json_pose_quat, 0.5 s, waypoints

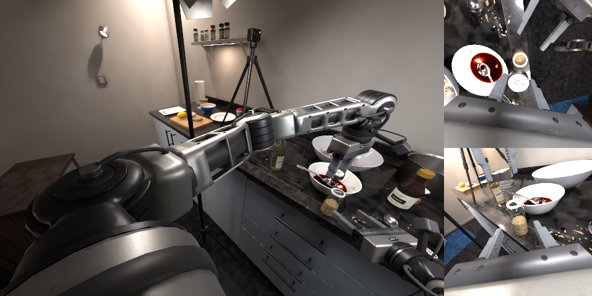R 548 75 74, 51 80 -31, 84 -54 0, 63. L 589 157 164, 0 0 -100, -97 24 0, 43. Base. Head 55 32. Camera 91 73 473, 49 69 -53, 82 -57 0
{"right": {"position": [0.548, 0.075, 0.074], "rotation": [0.283, -0.708, -0.390, -0.515], "gripper": 0.063}, "left": {"position": [0.589, 0.157, 0.164], "rotation": [0.002, 0.618, -0.786, 0.000], "gripper": 0.043}, "base": [0.000, 0.000, 0.000], "head": [0.960, 0.559]}

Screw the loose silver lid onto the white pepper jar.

{"left": {"gripper": 0.038}}
